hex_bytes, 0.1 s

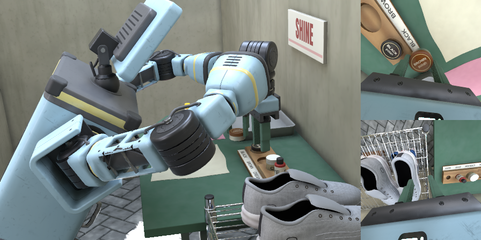R 156 452 1094, 1 100 0, -23 0 97, 38. L 149 617 1611, -1 100 0, -79 0 62, 55. Base. Camera 694, -3 33 94, 100 8 0

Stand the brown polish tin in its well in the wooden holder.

800800800800800800A8186C6F17E48008008008D0800800800
